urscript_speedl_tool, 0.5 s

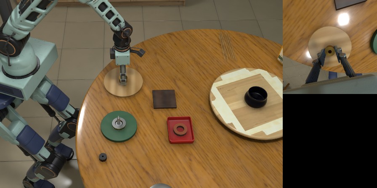R -54 1185 1068, 1 100 0, 6 -1 -100, 37. Base. Camera 1224, 2 77 63, 100 -2 0

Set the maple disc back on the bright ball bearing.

speedl(in_tool([-0.009, 0.068, -0.154, 0.00, 0.00, 0.00]), a=5)
rq_move(204)
set_base([0.000, 0.000, 0.000])
